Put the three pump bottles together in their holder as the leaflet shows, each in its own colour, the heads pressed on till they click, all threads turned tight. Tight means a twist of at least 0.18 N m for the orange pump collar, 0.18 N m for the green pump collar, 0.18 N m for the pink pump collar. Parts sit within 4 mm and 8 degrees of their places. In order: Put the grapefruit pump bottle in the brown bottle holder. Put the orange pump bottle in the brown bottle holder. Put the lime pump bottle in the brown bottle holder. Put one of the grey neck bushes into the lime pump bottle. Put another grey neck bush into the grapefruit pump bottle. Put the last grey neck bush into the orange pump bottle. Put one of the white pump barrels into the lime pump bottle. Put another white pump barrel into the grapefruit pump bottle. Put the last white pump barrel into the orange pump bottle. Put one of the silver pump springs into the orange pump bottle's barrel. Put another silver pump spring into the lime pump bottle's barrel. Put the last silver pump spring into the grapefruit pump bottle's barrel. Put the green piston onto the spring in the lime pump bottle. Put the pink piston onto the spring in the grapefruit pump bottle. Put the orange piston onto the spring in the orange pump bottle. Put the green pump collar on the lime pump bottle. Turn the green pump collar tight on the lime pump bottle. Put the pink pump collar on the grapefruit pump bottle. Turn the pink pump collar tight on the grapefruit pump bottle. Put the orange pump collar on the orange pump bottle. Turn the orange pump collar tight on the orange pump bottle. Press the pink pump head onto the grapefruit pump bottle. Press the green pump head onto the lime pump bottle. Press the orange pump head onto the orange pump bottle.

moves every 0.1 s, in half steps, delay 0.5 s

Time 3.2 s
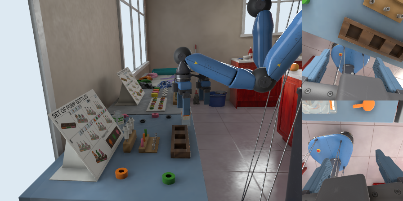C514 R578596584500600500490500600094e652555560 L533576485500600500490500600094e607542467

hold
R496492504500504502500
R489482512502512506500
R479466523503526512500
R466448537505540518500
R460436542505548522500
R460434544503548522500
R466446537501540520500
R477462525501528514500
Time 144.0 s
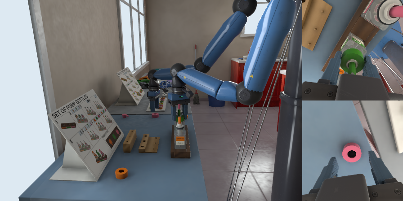C514 R503614614500600500536500593066e574539579 L532595512501600500600499508046e592553462

L500500502502600502500
L500500502502600502500
L500500502500602502513
L500500500502600500500
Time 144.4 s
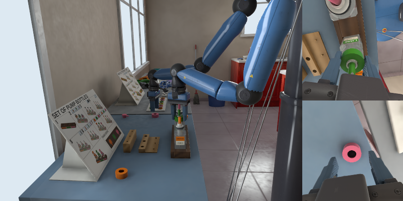C514 R503614614500600500536500593066e574539579 L532595512501600501577500437046e592553462

L500500500502584500500
L500500500502512500500
L500500500500434500500
L500500500500398500500
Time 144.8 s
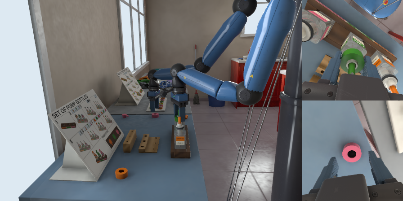C514 R503614614500600500536500593066e574539579 L532595512501600500511500401046e592553462

L502500500500390500500
L502500500500390500500
L500500500498392498500
L500498500498392498500
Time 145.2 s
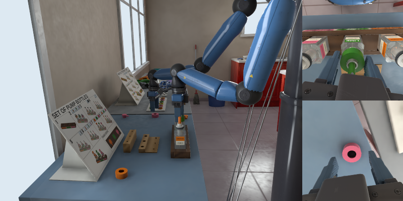C514 R503614614500600500536500593066e574539579 L532595512501600501481501402059e592553462

L500498500500392500500
L500500500500392500500
L500500500500392498500
L500500500500392498500
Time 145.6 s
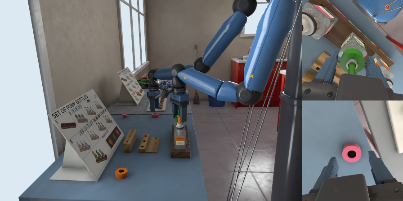C514 R503614614500600500536500593066e574539579 L532596512501600501551501414059e593553462

L500500500498392498500
L500500500498392500500
L500498500500392500500
L502500500500392498500
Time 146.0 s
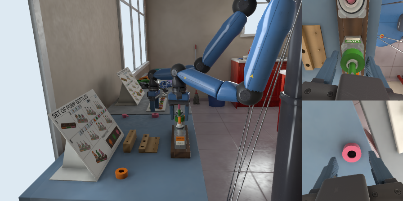C514 R503614614500600500536500593066e574539579 L532596512501600501600499490059e592553462

L502500500500392498500
L500498500500392500500
L500498498498392500500
L500500500498392498500
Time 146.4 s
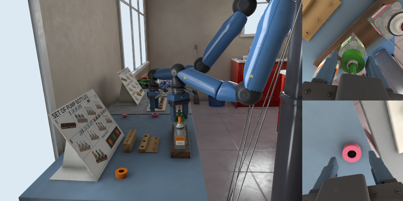C514 R503614614500600500536500593066e574539579 L532596512500600501581499559059e592553462

L500500500500392498472
L500500500500392500500
L500500500500400500500
L502500500500438500500
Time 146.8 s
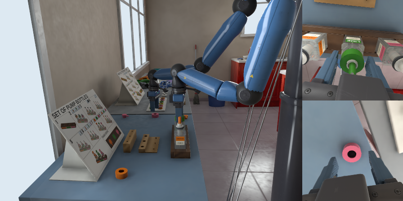C514 R503614614500600500536500593066e574539579 L532595512500600501500499600059e592553462

L502500500500478500500
hold
hold
hold
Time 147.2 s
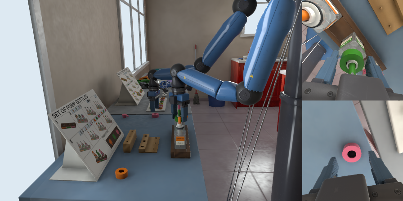C514 R503614614500600500536500593066e574539579 L532596512501600500433500575059e592553462

hold
L500500500500548500500
L500500500502594500500
L500500500502606500500
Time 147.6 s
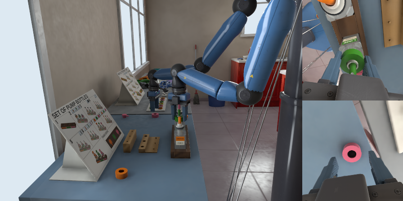C514 R503614614500600500536500593066e574539579 L532596512501600500415500553046e592553462

L500500500500608500500
L500500502500608502500
L500500500502608502500
L500500500502608500500
L500498500502608500500
